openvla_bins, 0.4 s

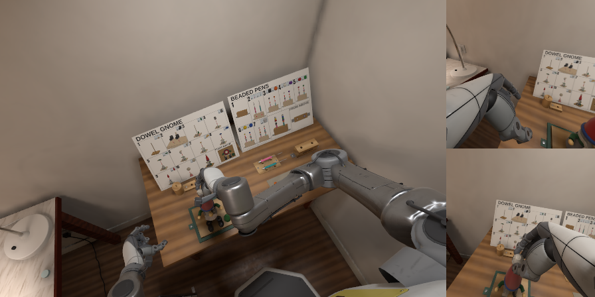R -74 145 756, -32 58 75, -22 -81 54, 17, tips 16 32 134, 26 64 135, 7 66 135, -11 46 62. L -235 297 761, 41 -6 91, 84 42 -35, 46, tips 12 -8 134, 17 -93 135, 7 -47 80, -11 -44 71. Camera 983, -9 -53 -84

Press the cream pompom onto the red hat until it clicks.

129 131 132 128 128 128 4 128 128 128 128 128 128 128 128 128 128 128 127 128 128 128 128 128 128 113 128 128 128 128 128 128 128 128 128 128 128 128
